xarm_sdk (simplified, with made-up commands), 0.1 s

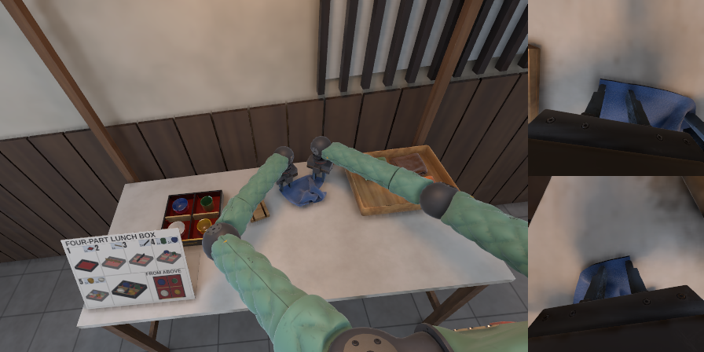R 956 141 817, 0 0 -100, -54 -84 0, 33. L 921 307 817, 0 0 -100, 43 -90 0, 36. Base. Camera 46 353 1878, 67 4 -74, -6 -99 -10
right.set_servo_cartesian([956.2, 141.1, 816.7, 180.0, 0.1, -32.7])
right.set_gripper_position(258)
left.set_servo_cartesian([920.9, 307.2, 817.1, 179.8, 0.0, 25.2])
left.set_gripper_position(279)
base.move(0.0, 0.0, 0.0)

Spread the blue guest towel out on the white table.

right.set_servo_cartesian([956.4, 141.2, 813.6, 180.0, 0.1, -32.6])
left.set_servo_cartesian([920.2, 306.9, 814.3, 179.8, 0.0, 25.2])
